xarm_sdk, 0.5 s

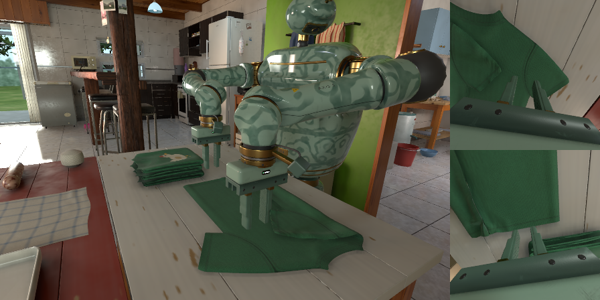R 489 12 70, -1 0 -100, 100 -9 -1, 24. L 577 322 67, -1 1 -100, 100 -7 -1, 32. Base. Camera 876 643 338, -55 -79 -29, -82 57 2
right.set_servo_cartesian([488.6, 12.4, 69.7, -179.2, -0.2, 84.9])
right.set_gripper_position(183)
left.set_servo_cartesian([577.1, 322.3, 67.0, -179.3, -0.4, 85.9])
left.set_gripper_position(248)
base.move(0.0, 0.0, 0.0)

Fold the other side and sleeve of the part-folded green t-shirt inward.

right.set_servo_cartesian([541.4, 6.2, 52.6, -179.7, -0.1, 84.9])
right.set_gripper_position(214)
left.set_servo_cartesian([644.2, 309.7, 50.0, -179.3, -0.3, 85.8])
base.move(0.0, 0.1, 0.0)
